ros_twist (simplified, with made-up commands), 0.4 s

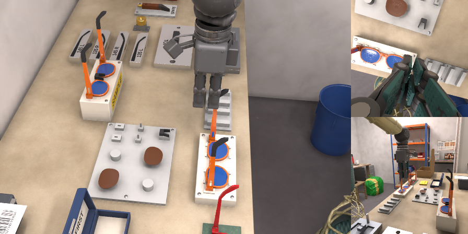R 644 121 143, 0 0 -100, 13 -99 0, 6. Camera 566 748 684, 16 -71 -69, -97 -24 2

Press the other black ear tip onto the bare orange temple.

twist: {linear: {x: 0.001, y: 0.002, z: 0.013}, angular: {x: 0.00, y: 0.01, z: 0.00}}
gripper: {position: 0.019}
